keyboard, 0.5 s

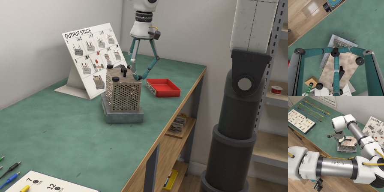R 15 381 1188, 0 100 0, -99 0 -11, 19, tips 0 -17 197, 11 7 197, -13 10 198. Base. Camera 560, 3 36 93, 100 -9 0

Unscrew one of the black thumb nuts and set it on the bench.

> a1 r27 s5 e6 x15
